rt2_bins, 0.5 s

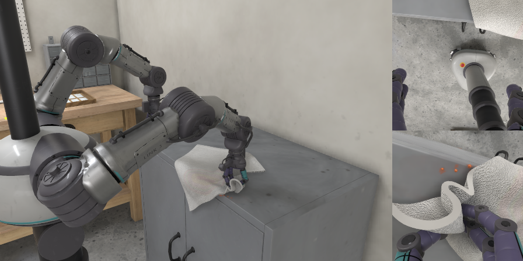R 442 -98 915, 5 1 -100, -36 93 -1, 0, tips 0 -7 95, 8 7 95, -8 1 97. L 342 171 1014, 0 0 -100, 0 -100 0, 83, tips 0 50 96, 8 -49 97, -8 -49 97. Camera -62 -667 1351, 52 78 -34, 83 -56 -1

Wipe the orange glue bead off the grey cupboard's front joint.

0 127 121 128 128 129 127 255 128 128 128 128 128 128 128 128 128 128 128 128 128 128 128 0 128 128 128 128 128 128 128 128 128
